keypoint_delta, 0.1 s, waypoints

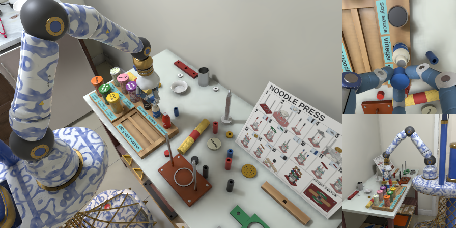R -153 726 690, 1 100 -1, 100 -1 8, 18, tips 0 -16 145, 16 9 146, -15 8 146. Base. Camera 878, -8 77 64, 99 10 0

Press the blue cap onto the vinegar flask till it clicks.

R501503503513500502486500499t500522487i472484480m528484480 B499500500
